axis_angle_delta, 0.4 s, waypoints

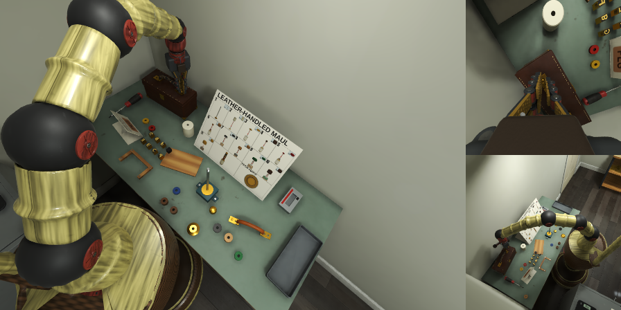R 768 34 152, 0 0 -100, -62 78 1, 7. Base. Camera 54 -276 886, 50 0 -87, 20 -97 12

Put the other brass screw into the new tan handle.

position: -1.8 -1.4 4.0; rotation: 0.59 -0.81 -0.03 0.1; gripper: 0.0
base: 0.0 0.0 0.0
